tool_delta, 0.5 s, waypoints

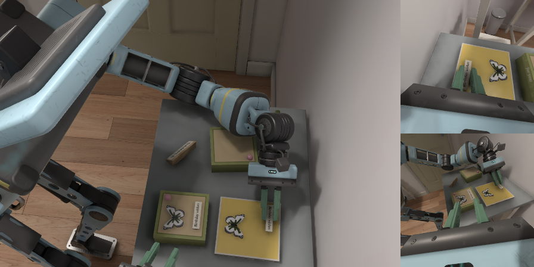R -66 861 335, 32 42 85, 95 -7 -32, 30. L 170 991 480, -4 64 -76, -99 8 12, 15. Base. Camera 1027, 0 81 59, 100 0 0

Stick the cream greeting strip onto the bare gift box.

R500500500 L510510467495500493494 B500500500
